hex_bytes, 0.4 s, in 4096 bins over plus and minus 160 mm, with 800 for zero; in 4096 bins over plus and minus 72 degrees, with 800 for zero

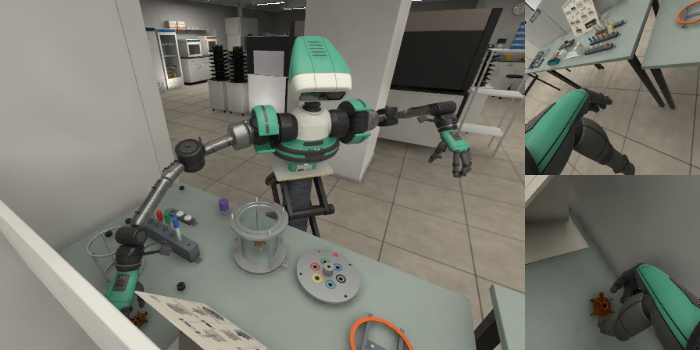R -359 667 370, 0 100 -1, -8 -1 -100, 29, tips 15 16 124, 15 77 125, 6 43 74, -10 41 66, -21 39 59. L 692 440 798, 0 100 0, -22 0 98, 96, tips 15 12 123, 21 -106 124, 4 -106 125, -13 -107 122, -28 -104 102. Base. Camera 703, 0 51 86, 100 1 0

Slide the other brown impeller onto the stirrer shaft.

8097F98D8800800800B2A800800800800800800800800800800800800800800800800800800800800800000800800800800800800800800800800800800800800800800800800
